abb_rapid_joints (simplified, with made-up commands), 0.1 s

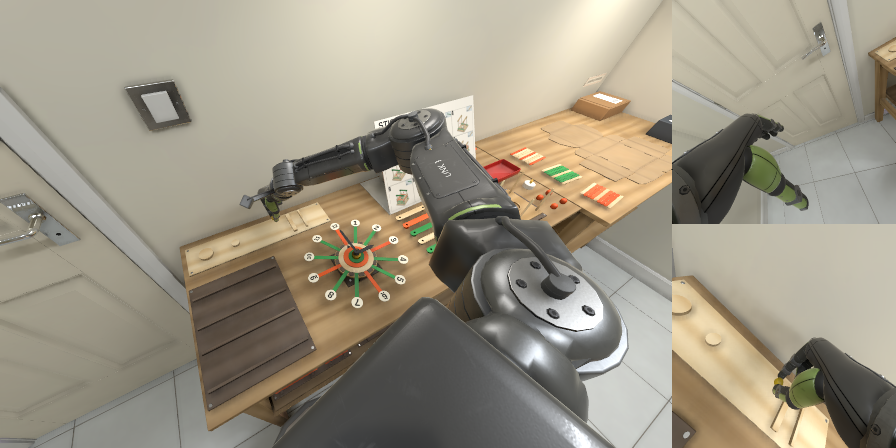R joints 88 43 -114 83 54 -40 65, 607 -255 55, 1 1 -100, 100 -1 1, 2, tips 15 34 125, 16 58 126, 7 44 65, -10 41 58, -21 41 52. L joints -25 74 70 113 86 -100 8, 325 494 343, 0 0 -100, -100 0 0, 96, tips 15 12 123, 21 -106 124, 4 -106 125, -13 -107 122, -28 -104 102. Torso joints 443. Base. Head -41 48. Camera 82 -50 604, 50 -44 -74, -66 -75 0
T_ROB_R: MoveAbsJ [87.7,43.3,-114.3,83.0,54.1,-40.0,64.7], v10, fine, tool0;
T_ROB_R: g_MoveTo 1.8;
T_ROB_R: Set_thumb [14.8,34.4,124.8];
T_ROB_R: Set_index [15.6,58.2,126.4];
T_ROB_R: Set_middle [6.7,44.2,65.2];
T_ROB_R: Set_ring [-9.7,41.1,58.2];
T_ROB_R: Set_little [-21.2,40.8,52.5];
T_ROB_L: MoveAbsJ [-24.8,73.6,70.1,113.4,85.9,-99.7,8.1], v10, fine, tool0;
T_ROB_L: g_MoveTo 96.0;
T_ROB_L: Set_thumb [15.0,12.0,123.1];
T_ROB_L: Set_index [21.1,-105.6,124.2];
T_ROB_L: Set_middle [4.0,-106.2,125.3];
T_ROB_L: Set_ring [-12.6,-106.9,121.5];
T_ROB_L: Set_little [-28.2,-104.4,102.2];
Set_torso [443.0];
Set_base [0.0,0.0,0.0];
Set_head [-41.1,47.9];

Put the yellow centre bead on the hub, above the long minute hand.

T_ROB_R: MoveAbsJ [92.0,51.3,-115.4,92.0,58.5,-37.8,53.5], v400, fine, tool0;
T_ROB_R: g_MoveTo 0.0;
T_ROB_R: Set_thumb [15.7,43.2,121.9];
T_ROB_R: Set_index [17.5,48.1,123.3];
T_ROB_R: Set_middle [6.7,44.1,65.0];
T_ROB_R: Set_ring [-9.8,41.6,57.8];
T_ROB_R: Set_little [-21.0,41.1,52.1];
T_ROB_L: MoveAbsJ [-24.9,73.3,69.9,113.7,85.7,-99.5,8.1], v20, fine, tool0;
Set_torso [445.7];
Set_base [-0.1,-0.1,0.0];
